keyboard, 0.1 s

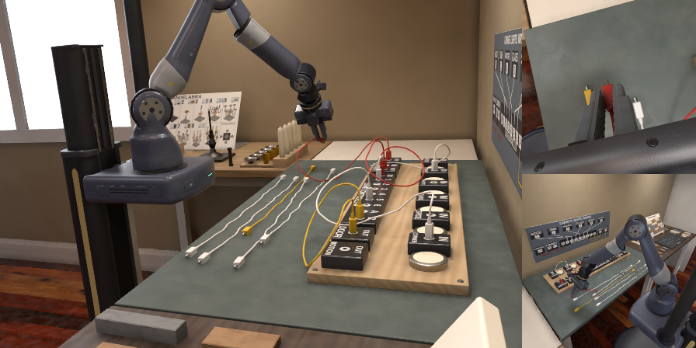R 176 252 1570, 25 87 43, 94 -11 -33, 12. Base. Camera 1187, -2 22 97, 100 7 0

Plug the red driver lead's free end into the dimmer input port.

> d14 r8 s13 k5 q2 j1 x12
